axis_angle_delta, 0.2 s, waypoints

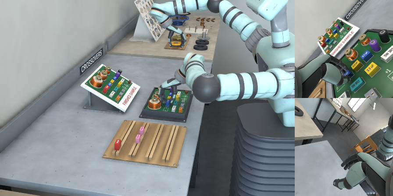R 471 -470 994, 0 0 -100, -100 0 0, 39, tips 12 13 105, 18 65 105, 3 65 105. L 513 9 892, 0 1 -100, -99 15 0, 9, tips 12 -28 105, 20 -50 105, 6 -50 105. Base. Camera 540 1414 1538, 4 -91 -41, -100 -5 1

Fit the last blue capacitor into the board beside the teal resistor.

right position: 0.0 0.0 0.0; thumb: 0.0 0.0 0.0; index: 0.0 0.0 0.0; middle: 0.0 0.1 0.0
left position: 0.0 0.0 0.0; rotation: -0.30 0.95 -0.11 0.1; gripper: 1.2; thumb: 0.0 0.1 0.0; index: 0.0 -0.2 0.0; middle: 0.0 -0.2 0.0
base: 0.0 0.0 0.0
